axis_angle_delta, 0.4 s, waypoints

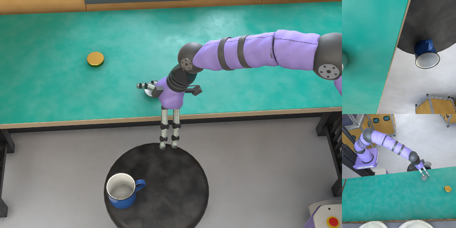R 697 -248 794, 39 9 -92, -27 96 -1, 126, tips 20 -100 127, 18 102 129, -18 102 129, -18 -102 129. Camera 724 473 1966, -5 -53 -85, -100 7 2

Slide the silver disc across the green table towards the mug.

position: 0.0 6.1 -0.2; rotation: 0.97 0.22 0.05 2.8; thumb: 0.2 0.3 0.1; index: 0.0 0.0 0.0; middle: 0.0 0.0 0.0; ring: 0.0 0.0 0.0
